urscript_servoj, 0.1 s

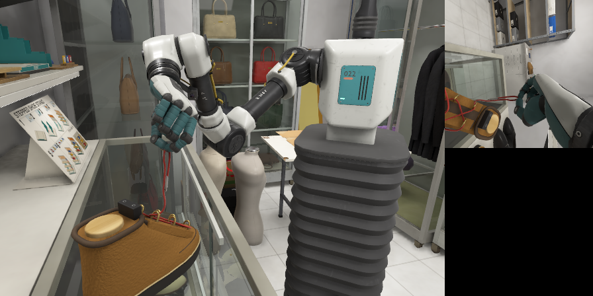R joints 47 26 102 55 -96 -66, 601 -287 281, 61 -12 -79, 25 97 5, 0, tips 18 46 106, 19 58 108, 7 44 65, -10 42 57, -22 41 52. Torso joints 407. Base. Camera 998 20 446, -86 -41 -31, -43 90 0
servoj([0.8154, 0.4452, 1.7728, 0.9605, -1.6805, -1.1504])
rq_move(255)
set_thumb([0.018, 0.046, 0.106])
set_index([0.019, 0.058, 0.108])
set_middle([0.007, 0.044, 0.065])
set_ring([-0.010, 0.042, 0.057])
set_little([-0.022, 0.041, 0.052])
set_torso([0.407])
set_base([0.000, 0.000, 0.0000])

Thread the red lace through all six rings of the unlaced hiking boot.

servoj([0.7471, 0.3356, 1.8555, 0.7825, -1.6717, -0.9180])
set_thumb([0.022, 0.066, 0.090])
set_index([0.023, 0.038, 0.094])
set_middle([0.007, 0.045, 0.064])
set_ring([-0.010, 0.043, 0.058])
set_little([-0.022, 0.041, 0.053])
